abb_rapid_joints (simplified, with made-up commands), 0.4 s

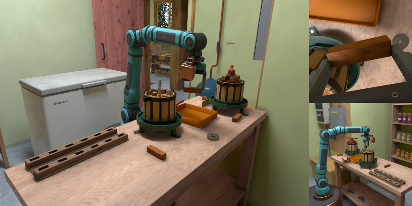R joints -38 6 89 0 85 57, 579 409 222, 0 0 -100, 32 95 0, 93. Base. Camera 1661 273 500, -95 -5 -32, -6 100 0
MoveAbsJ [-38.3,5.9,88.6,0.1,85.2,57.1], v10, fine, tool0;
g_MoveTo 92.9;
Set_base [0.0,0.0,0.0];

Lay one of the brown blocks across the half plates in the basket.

MoveAbsJ [-29.1,1.8,90.0,-0.2,88.3,64.2], v300, fine, tool0;
g_MoveTo 83.0;
